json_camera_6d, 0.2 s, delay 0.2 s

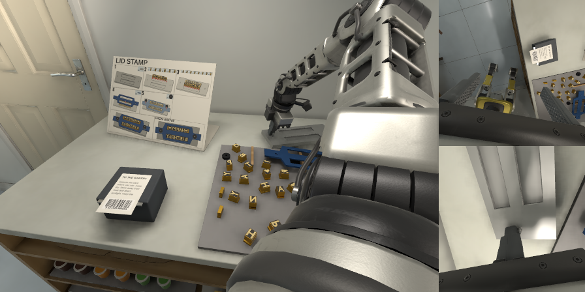R 198 -55 745, -6 62 78, 20 77 -60, 0. L -271 -88 128, 0 82 58, 58 -47 67, 110. Base. Head -55 35. Camera 1278, 0 -82 -58
{"right": {"position": [0.198, -0.055, 0.745], "rotation": [0.978, -0.120, 0.171, 0.200, 0.773, -0.603], "gripper": 0.000}, "left": {"position": [-0.271, -0.088, 0.128], "rotation": [-0.815, -0.334, 0.473, 0.579, -0.471, 0.666], "gripper": 0.110}, "base": [0.000, 0.000, 0.000], "head": [-0.953, 0.615]}

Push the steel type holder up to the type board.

{"right": {"position": [0.200, -0.049, 0.750], "rotation": [0.978, -0.119, 0.171, 0.201, 0.758, -0.620], "gripper": 0.000}, "left": {"position": [-0.270, -0.088, 0.128], "rotation": [-0.815, -0.334, 0.472, 0.579, -0.471, 0.666], "gripper": 0.110}, "base": [0.000, 0.000, 0.000], "head": [-0.953, 0.615]}
